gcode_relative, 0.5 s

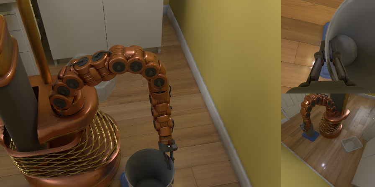R 504 -292 269, 6 -64 -77, -97 -22 11, 5. Camera 222 -1070 1674, 12 67 -73, 98 -18 -1

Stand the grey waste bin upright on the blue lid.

G91 G1 X0.0 Y-0.1 Z-11.7 A0.0 B0.0 C0.0 S0.0
